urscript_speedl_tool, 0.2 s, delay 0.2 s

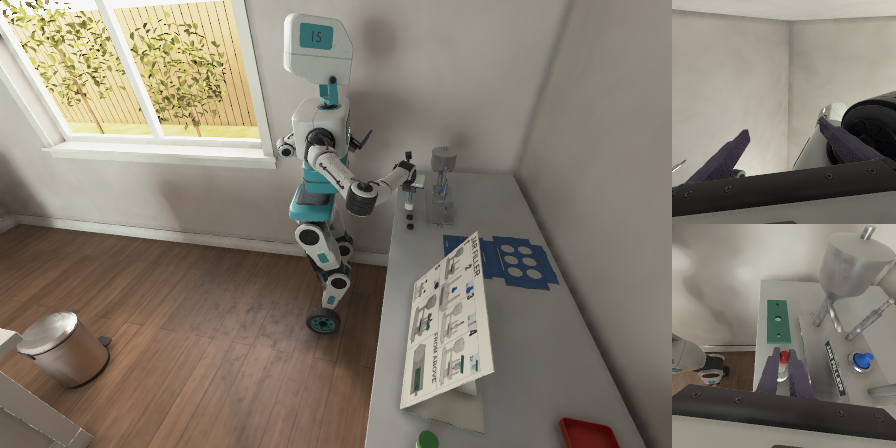R 296 707 1180, 27 71 65, 92 0 -39, 15. L 80 495 1458, 39 -77 -51, -76 -58 30, 128. Base. Camera 823, -3 60 80, 100 6 0

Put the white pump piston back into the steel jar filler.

speedl(in_tool([0.157, 0.066, -0.167, 0.00, 0.00, 0.00]), a=5) # right
rq_move(254) # right
speedl(in_tool([0.000, 0.000, 0.000, 0.00, 0.00, 0.00]), a=5) # left
rq_move(0) # left
set_base([0.000, 0.000, 0.00])
